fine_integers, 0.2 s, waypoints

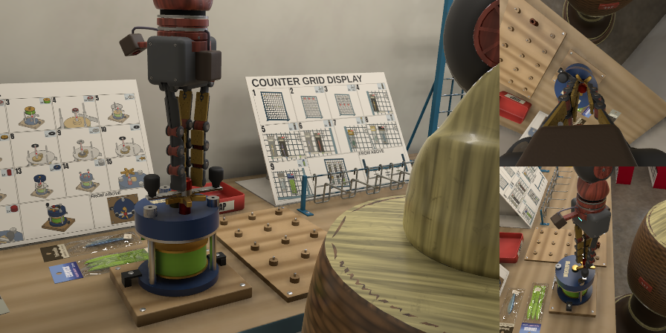R 406 -96 187, 1 0 -100, 3 100 0, 17. Camera 84 472 385, 36 -89 -28, -93 -38 2
40562,-9628,18724,475,31355,25,1695

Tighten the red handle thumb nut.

40481,-9663,18786,466,31371,-10,3195
